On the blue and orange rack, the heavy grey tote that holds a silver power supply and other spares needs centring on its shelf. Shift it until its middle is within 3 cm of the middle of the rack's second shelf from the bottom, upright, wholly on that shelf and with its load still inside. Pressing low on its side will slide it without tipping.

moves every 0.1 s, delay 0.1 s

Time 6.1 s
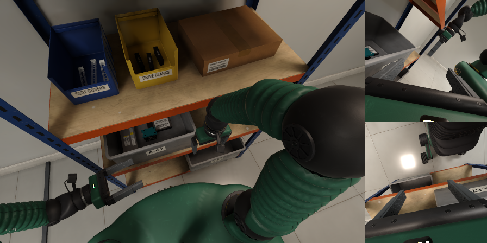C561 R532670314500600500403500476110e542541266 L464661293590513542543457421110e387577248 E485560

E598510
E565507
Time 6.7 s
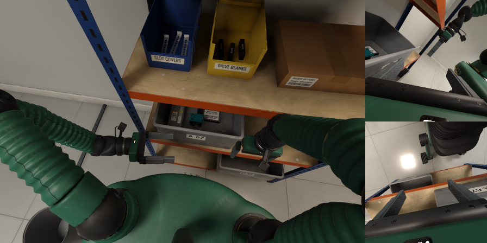C563 R564669294500600500402500518110e553540246 L493660303599513501506457410110e404576294 E510563

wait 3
B500505499
B499515497
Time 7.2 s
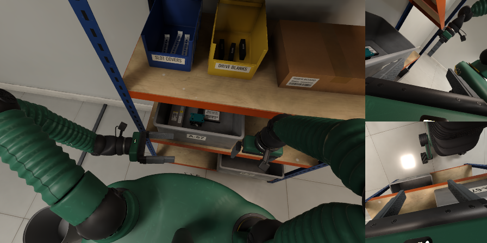C563 R564669294500600500402500518110e553540246 L493660303599513501506457410110e404576294 E510563

B497529493
B496541490
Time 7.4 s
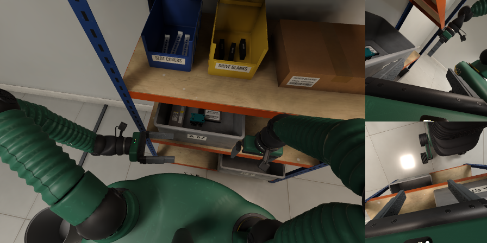C563 R562669294499600500402499518110e548540246 L492660303599513501507457410110e399576295 E510563

B496550489
B496556488
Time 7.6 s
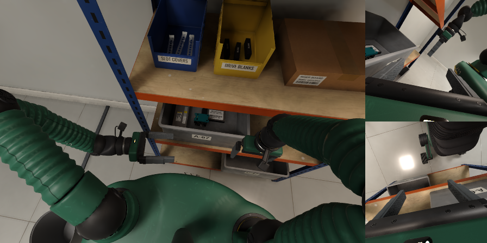C563 R562669295500600500402500518110e547540247 L491660303599513501506457410110e399576295 E510563

B495559487
B495557487
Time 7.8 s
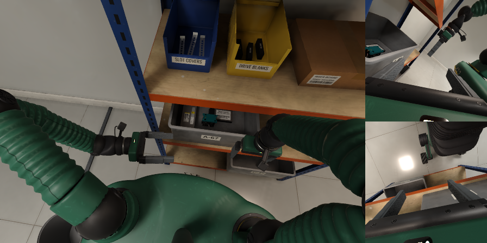C563 R563669294500600500402500518110e548540246 L492660303599513501506457410110e400576295 E510563

B496553488
B496546489
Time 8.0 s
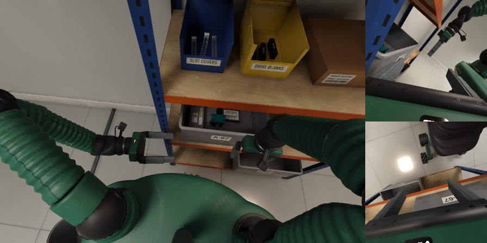C563 R564669294500600500402500518110e551540246 L493660303599512501506457410110e402576295 E510563

B497536492
B498523495
